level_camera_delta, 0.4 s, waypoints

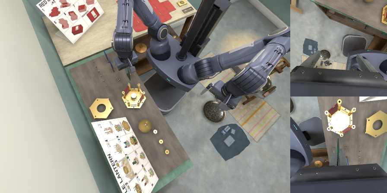R -65 668 391, 0 100 0, -87 0 -50, 3. L 363 603 197, 0 100 0, -71 0 71, 110. Base. Camera 908, 5 94 33, 100 -5 0

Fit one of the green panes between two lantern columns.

R509511409500500500497 L500500500500500500500 B500500500
